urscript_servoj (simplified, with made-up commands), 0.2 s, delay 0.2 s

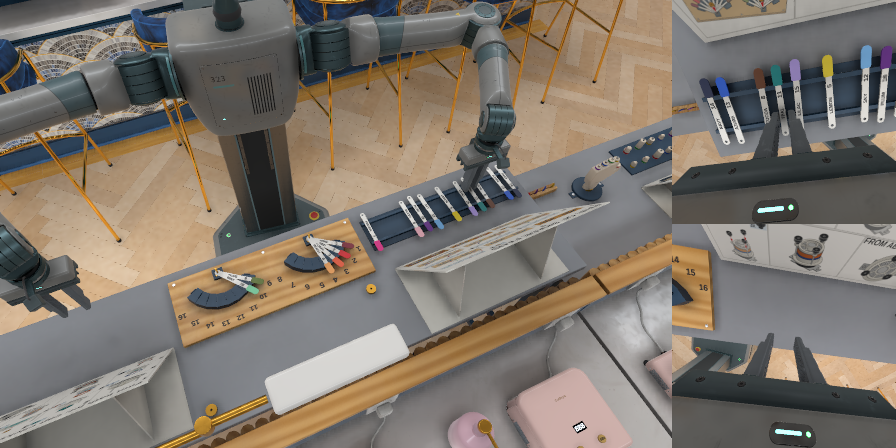R joints 114 71 -113 106 97 -87 25, 532 -480 114, 0 0 -100, 14 -99 0, 38. L joints 113 95 -118 116 86 -86 29, 396 573 27, 0 0 -100, 12 -99 0, 17. Torso joints 764. Base. Camera 1054 -22 1067, -51 15 -85, 27 96 1
right: servoj([1.9895, 1.2411, -1.9800, 1.8446, 1.6909, -1.5225, 0.4327])
right: rq_move(180)
left: servoj([1.9747, 1.6542, -2.0657, 2.0265, 1.5027, -1.4984, 0.4984])
left: rq_move(221)
set_torso([0.764])
set_base([0.000, 0.000, 0.0000])

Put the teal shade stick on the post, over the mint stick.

left: servoj([1.9713, 1.6522, -2.0685, 2.0250, 1.5015, -1.4930, 0.4990])
left: rq_move(255)
set_base([0.000, 0.000, -0.0005])
